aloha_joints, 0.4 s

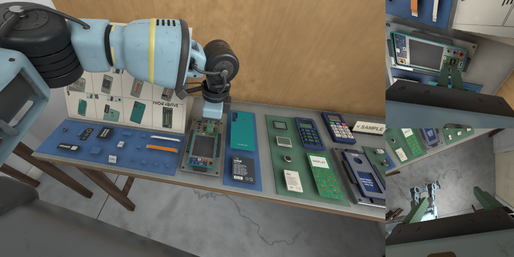R joints 63 131 -4 124 136 -93 22, 286 -408 286, 0 0 -100, 0 -100 0, 110. L joints 133 17 -106 87 -79 79 -17, 543 59 36, -1 1 -100, 99 11 -1, 8. Torso joints 322. Base. Head 16 50. Camera 215 21 415, 62 18 -77, 28 -96 0
[2.318, 0.305, -1.843, 1.520, -1.383, 1.375, -0.293, 0.07, 1.094, 2.290, -0.078, 2.160, 2.380, -1.626, 0.386, 1.00, 0.322, 0.000, 0.000, 0.000, 0.279, 0.872]

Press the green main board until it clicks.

[2.301, 0.304, -1.851, 1.519, -1.398, 1.360, -0.291, 0.00, 1.093, 2.290, -0.078, 2.160, 2.380, -1.625, 0.386, 1.00, 0.322, 0.000, 0.000, 0.000, 0.278, 0.872]
